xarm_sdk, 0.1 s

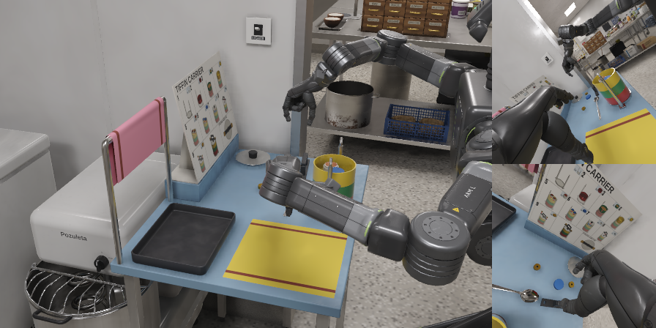R 511 -143 1046, 0 0 -100, 98 -19 -1, 34, tips 15 13 125, 15 81 125, 7 44 74, -10 40 66, -21 39 59. L 449 249 1029, 9 -49 -86, -15 85 -50, 96, tips 15 12 123, 21 -106 124, 4 -106 125, -13 -107 122, -28 -104 102. Base. Camera 234 1314 1642, 26 -85 -45, -96 -29 0
right.set_servo_cartesian([511.4, -143.4, 1045.7, -179.7, -0.2, 79.3])
right.set_gripper_position(301)
right.move_thumb(14.5, 13.2, 124.7)
right.move_index(14.9, 80.7, 125.4)
right.move_middle(6.6, 43.7, 74.1)
right.move_ring(-9.9, 40.2, 65.8)
right.move_little(-21.0, 39.1, 59.1)
left.set_servo_cartesian([449.1, 249.1, 1028.7, -149.9, 0.1, -169.9])
left.set_gripper_position(850)
left.move_thumb(15.0, 12.0, 123.1)
left.move_index(21.1, -105.7, 124.2)
left.move_middle(4.0, -106.2, 125.3)
left.move_ring(-12.6, -106.9, 121.5)
left.move_little(-28.2, -104.4, 102.2)
base.move(0.0, 0.0, 0.0)

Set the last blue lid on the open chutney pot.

right.set_servo_cartesian([541.4, -172.2, 1035.6, -180.1, -0.2, 71.8])
right.set_gripper_position(320)
right.move_thumb(14.6, 11.5, 124.7)
right.move_index(14.9, 81.4, 125.4)
right.move_middle(6.6, 43.7, 74.2)
right.move_ring(-9.9, 40.2, 66.0)
right.move_little(-20.7, 39.1, 59.1)
left.set_servo_cartesian([449.0, 249.0, 1028.7, -149.9, 0.1, -169.9])
